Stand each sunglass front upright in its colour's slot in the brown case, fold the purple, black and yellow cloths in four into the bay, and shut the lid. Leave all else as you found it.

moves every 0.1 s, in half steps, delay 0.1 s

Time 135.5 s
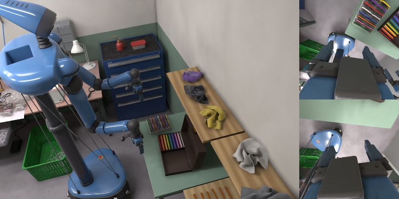C541 R448816484500600500550500414094e375779506 L447793591500600500551500414094e371758597

hold
R498500508500496500500 L506492508498500496500
R496500520500490500495 L516478518496500492500
R493500530500486500500 L522468528496502490500
R491500534500482500491 L527462534496502488500
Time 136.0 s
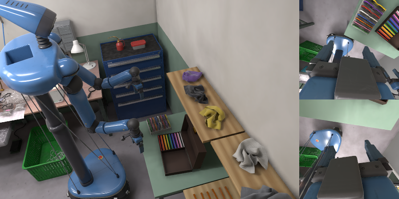C541 R448816487500600500556500417089e373779507 L450789595505600498550496413094e372757599

R491500538500480500500 L529456540494502484500
R491502542500480500496 L529452542494502482500
R491502544500478500500 L529448546496502482500
R489502546502476500496 L529444550496502482500
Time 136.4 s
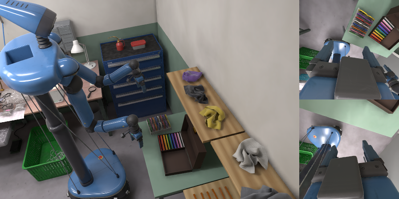C541 R445816497500600499569500427081e369779508 L457779604517598493547486413094e374755605

R489500548502474500500 L527440554496502480500
R489500552500474500495 L525436558498502478500
R487502554500472500500 L523432564500502476500
R487502556500472500495 L519428566500504476500
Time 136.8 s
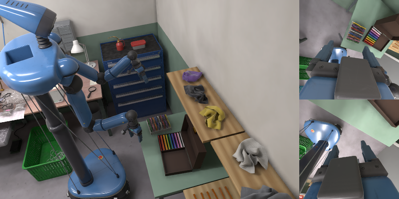C541 R443817508500600500582500443072e366779509 L463764617533594491543476413094e376752612

R489502556502470500500 L515426568502504476500
R487502558502470500495 L513424570504502476500
R487502558500470500500 L509420570506502474500
R487502558500470500495 L503420572508504474500
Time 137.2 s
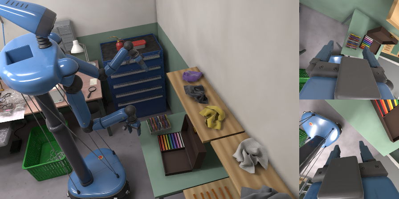C541 R440817521500600499593500464062e364779508 L465747632551586492535471411094e378749620

R487502558502470500500 L497420572508504476500
R487500560502470500495 L493418572508502476500
R487500560502470500500 L487418570510502474500
R487502560500470500495 L483418568514502476500
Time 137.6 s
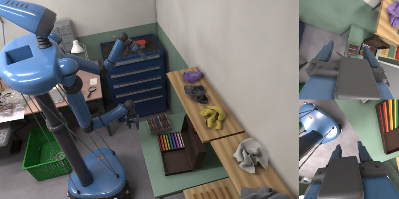C541 R437818535500600500599500486052e364779508 L464729649566575496527471408094e377745630

R487502558500470500500 L479422564514502478500
R487502556502470502496 L477422560514502478500
R487502554502472502500 L473424558516502478500
R487500554500472500496 L469426555516500480500
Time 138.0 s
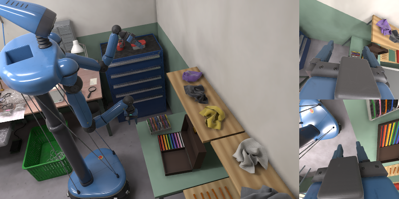C541 R434818547500600500600500509043e367779509 L459712662578563502521477405094e376742639

R487500552500474500500 L467430551516500482500
R489502548502474500496 L467432547518500482500
R491502546502476500500 L467438543518500482500
R491500544500478500497 L467440537516500484500
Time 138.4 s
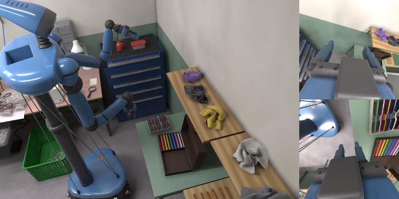C541 R432819559500600500596500529035e370779511 L451697673586550510518487403094e373739647

R491500542500480500500 L467446533516500488500
R493502538502480500500 L466450529514500488500
R493502534502482500500 L468456527514500490500
R493500530500484500500 L472460520512500492500
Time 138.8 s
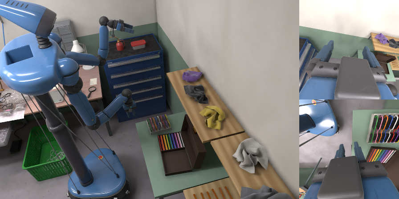C541 R430819566500600500591500542032e372779514 L445687679590542514518495402094e371737651

R494498520500490500500 L482474512508500494500
R498498508502496500503 L492490504504500496500
hold
hold
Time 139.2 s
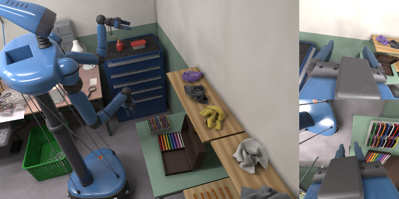C541 R429819570500600500588499547032e374779515 L441682682591537516518500402094e369736655

hold
R500500500500500500495 L500500500
hold
hold
R500500500500500500505
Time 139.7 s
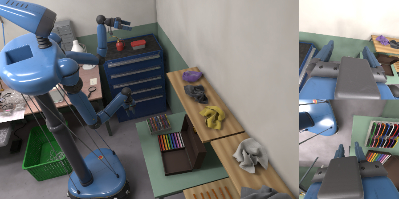C541 R429819570500600500588499547035e374779515 L441682681591537516518500402094e369736655

hold
hold
B502499498
B508496494
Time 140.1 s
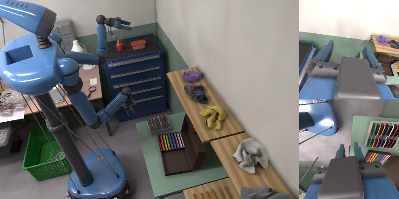C541 R430819570500600500588499547030e374779515 L442682681591537516517500402094e369736655

B515492489
B521488484
R508504498 B525486479
R506502498500500502500 B528484477
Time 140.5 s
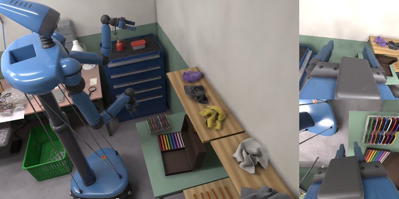C541 R440819565501600500590499543030e382779513 L458682676592537512513500401094e385736652

R502500498 B529484477
B527485479
B522487482
B516490486
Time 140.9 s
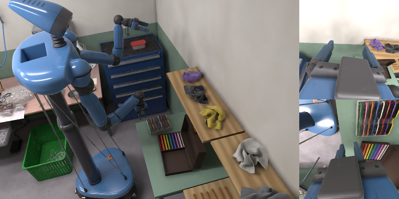C541 R456819557500600500593500537030e394779509 L481683666592538506506500400094e405736648

B510495491
hold
B501500500
B501499500
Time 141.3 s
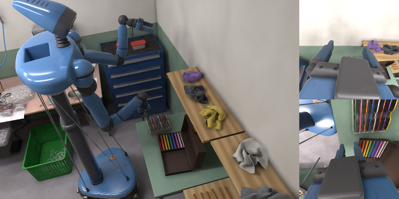C541 R459819555500600500593500535030e396779508 L486682664593538504505500400094e410736647

B502499498
B503498497
B504498497
B505497497
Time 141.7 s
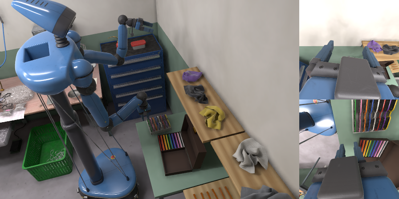C541 R459819554500600500594500535030e397779508 L486682663593537504504500400094e411736646

B505497496
B506497496
B506497495
B507496494
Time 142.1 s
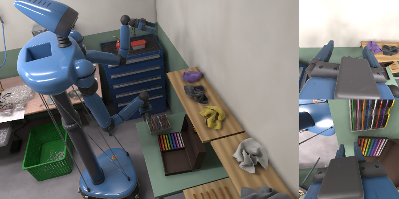C541 R463819552500600500594500534030e400779507 L491682661593537502503500400094e416736645

B507496494
B508496494
B509496493
B509495493
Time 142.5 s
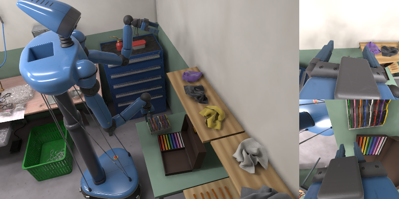C541 R467819550500600500595500532030e403779505 L498682657593537500500500400094e422736643

B509495493
B509495493
B509495493
R500500500 B509495493
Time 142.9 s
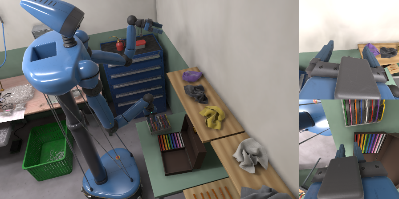C541 R472819547500600500596500530030e407779504 L505682654593537498498500400094e429736641

B509495492
B509495492
B509495493
B509495493
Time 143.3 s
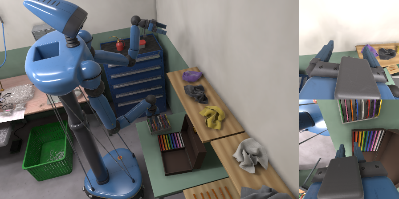C541 R476819543500600500596500527030e410779502 L512682650593537496496500400094e436736639

B508496493
B508496494
B508496494
B507496494
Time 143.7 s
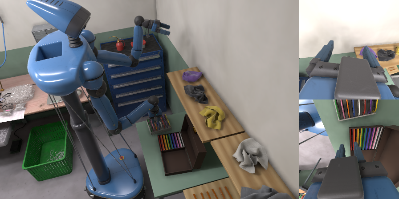C541 R480819541500600500597500526030e413779501 L518682646593537495494500400094e440736637

B506496495
B506497496
B506497496
B505497496
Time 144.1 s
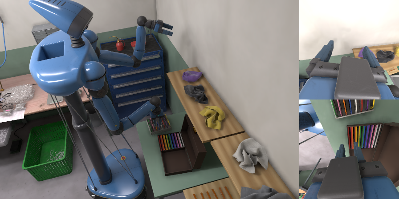C541 R483819538500600500597500524030e415779499 L522682643593537493493500400094e445736635

B504498497
B503499497
B502499498
B502499499
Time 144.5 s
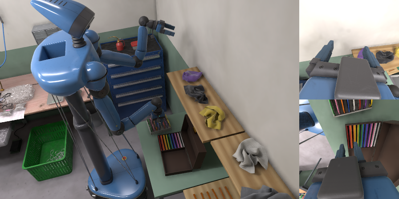C541 R485819537500600500597500523030e417779498 L525682641592537492492500400094e448736634

hold
hold
hold
hold
hold
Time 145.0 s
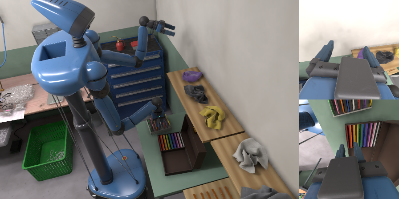C541 R485819537500600500597500523030e417779498 L526682641592537492492500400094e449736634

hold
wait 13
R500508514500500500503
R500518528500500500497
R499524538
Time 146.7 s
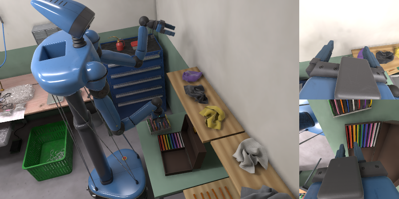C541 R485821539500600500597500523030e418778499 L526682641592537492492500400094e449736634

R501528544500500500494
R501532548
R501534552500500500496
R499534556
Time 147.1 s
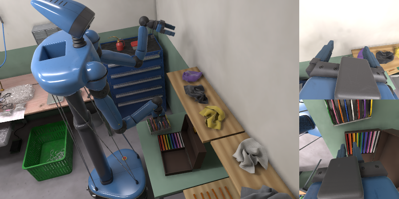C541 R485826547500600500597500523024e421778502 L526682641592537492492500400094e449736634

R499536558
R501538558
R501536558502498500495
R499536556
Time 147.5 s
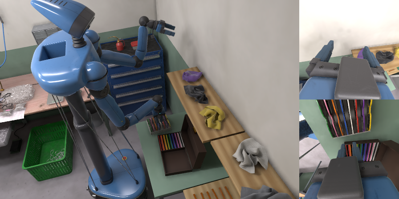C541 R486836562500600499597500523017e427776510 L526682641592537492492500400094e449736634

R499534552
R501530548
R501528546500500498497
R501524540
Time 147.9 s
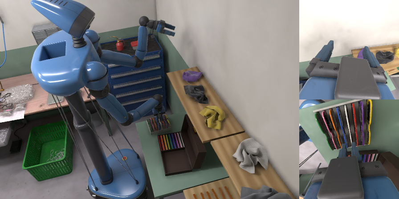C541 R486844573500600500597500524014e431773517 L526682641592537492492500400094e449736634

R501520532502500500500
R500510518
R500502504
hold
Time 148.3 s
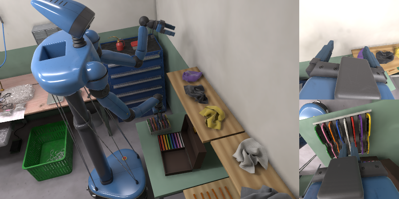C541 R486847579500600500597500524014e433771521 L526682642592537492492500400094e449736634

hold
R498512500
R498524502
R500524502
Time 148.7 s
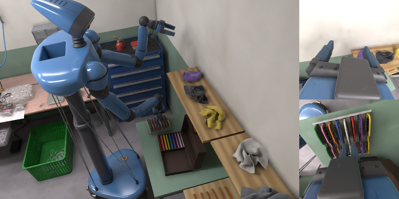C541 R486848579500600500597500524014e434771521 L526682641592537492492500400094e449736634

R500522502
R500524500
R500524500
R500522500
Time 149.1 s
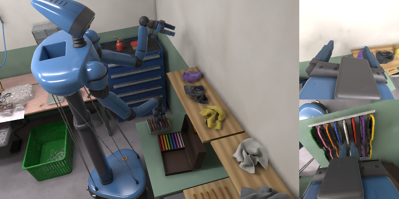C541 R485855579500600500597500524014e435770523 L526682641592537492492500400094e449736634

R500518500
R500510500
hold
hold
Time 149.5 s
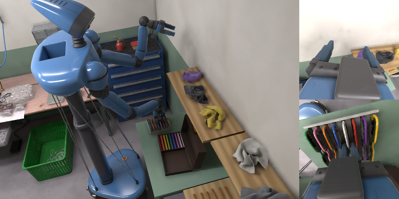C541 R486858580500600500597500524014e436770524 L526682641592537492492500400094e449736634

R500500498500500500496
hold
hold
hold
R498498500500500500497
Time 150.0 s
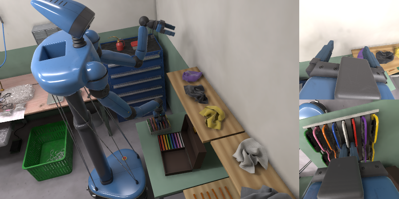C541 R486858579500600500597500524010e436770524 L526682641592537492492500400094e449736634

hold
R500500500500500500497
hold
hold
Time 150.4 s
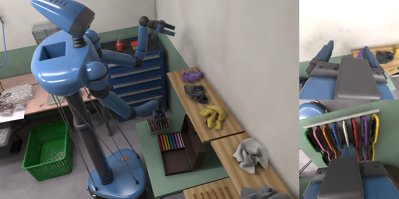C541 R485858579500600500597500524004e436770524 L526682641592537492492500400094e449736634

R500500500500500500506
hold
hold
hold
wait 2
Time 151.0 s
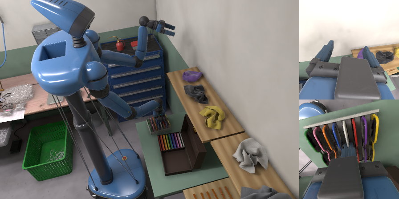C541 R485858579500600500597500524004e436770524 L526682641592537492492500400094e449736634

hold
R500486500
R500474500
R500466500
R500460500
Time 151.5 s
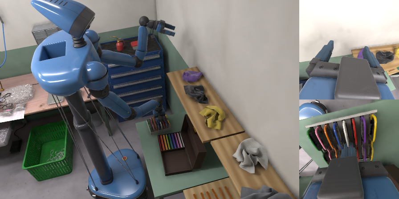C541 R486854579500600500597500524004e435771522 L526682641592537492492500400094e449736634

R500456500
R500458500
R498464500
R500472500
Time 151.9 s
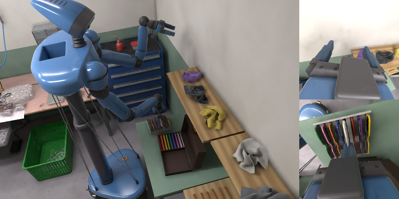C541 R486846579500600500597500524004e433772521 L526682641592537492492500400094e449736634

R500484500
hold
hold
hold
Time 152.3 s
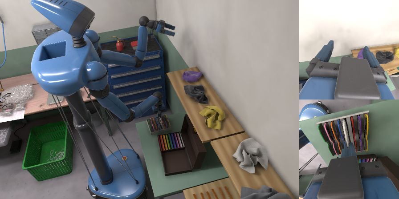C541 R485842579500600500597500524004e433772520 L526682641592537492492500400094e449736634

R506498486
R511498470
R513500460500502500500
R515500454
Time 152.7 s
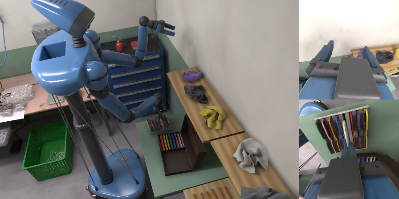C541 R488842574500600500597500523004e432773517 L526682641592537492492500400094e449736634

R517500450500502500500
R519500446
R521500442498504500500
R525502440
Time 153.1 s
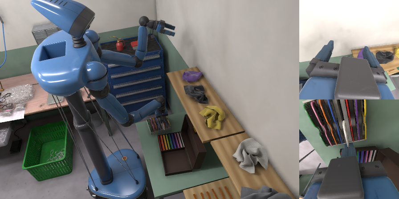C541 R492842562500600500598500521004e431775511 L526682641592537492492500400094e449736634

R525504438500502500500
R527504436500504498500
R529506436500504498500
R531508437500504500500
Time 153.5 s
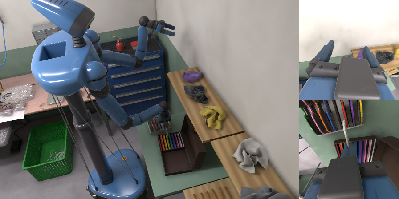C541 R498843548500600500598500519004e430776506 L526682641592537492492500400094e449736634

R533512439
R537514443498502500500
R543516453498504500500
R549516463
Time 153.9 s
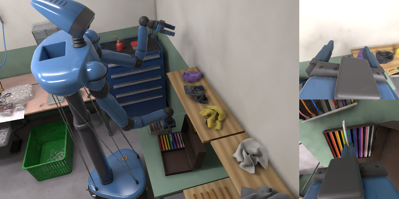C541 R507847535499600500599501517004e434775504 L526682641592537492492500400094e449736634

R554512473500502498500
R554510483500502498500
R552506491500504500500
R548504497
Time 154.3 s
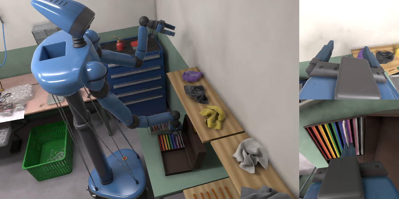C541 R519849531499600500599501514004e445771506 L526682641592537492492500400094e449736634

R542504501
R534502503500502498500
R520498502
R506498500
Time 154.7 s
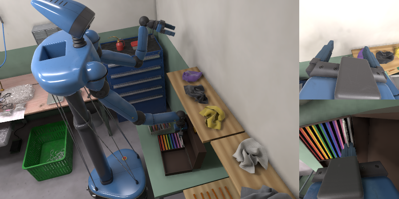C541 R526850532500600500599500513004e454766508 L526682641592537492492500400094e449736634

hold
hold
hold
hold
R500504500
